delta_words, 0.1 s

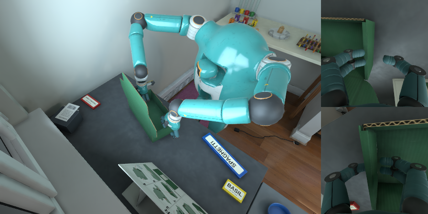R -112 808 741, -6 99 9, 52 11 -85, 21, tips 0 -20 128, 12 18 128, -12 18 129. L 48 757 477, -10 98 17, 51 20 -84, 36, tips 0 26 129, 12 -28 133, -12 -26 132. Base. Camera 838, 0 77 64, 100 -1 0

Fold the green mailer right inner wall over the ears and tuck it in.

R up 24 tipaway 0 open 13t500493501i500506502m500505501 L up 24 tipaway 0 close 1i500502498m500500499 B500500500
